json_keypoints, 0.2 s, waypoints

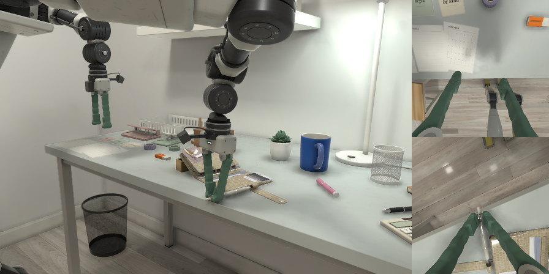R 484 -338 18, -6 1 -100, 19 98 0, 10. L 480 234 137, 0 0 -100, -9 -100 0, 83. Camera -91 -869 346, 70 68 -22, 70 -71 0
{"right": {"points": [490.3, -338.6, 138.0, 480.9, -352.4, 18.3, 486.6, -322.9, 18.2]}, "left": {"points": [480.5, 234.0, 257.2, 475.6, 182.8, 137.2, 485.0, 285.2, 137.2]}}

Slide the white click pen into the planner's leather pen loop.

{"right": {"points": [497.8, -339.4, 139.1, 488.8, -352.0, 19.3, 494.1, -324.8, 19.2]}, "left": {"points": [480.5, 234.3, 257.0, 475.6, 183.1, 137.1, 485.1, 285.5, 137.0]}}
